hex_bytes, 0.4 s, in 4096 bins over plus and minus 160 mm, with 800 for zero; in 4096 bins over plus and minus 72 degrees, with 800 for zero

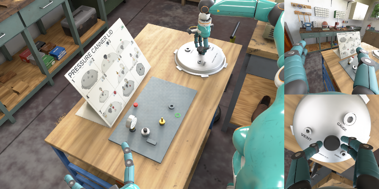R 251 786 998, 1 100 0, -21 0 98, 47, tips 0 -33 146, 12 31 147, -12 32 146. L -138 527 251, -56 7 83, 83 -2 56, 126, tips 0 75 145, 12 -74 147, -12 -74 147. Base. Camera 1709, -5 75 66, 100 7 0

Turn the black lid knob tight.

8028057F580080080CB698008508008007C58008007BF802800800800800800800000800800800800800800800800800800800800
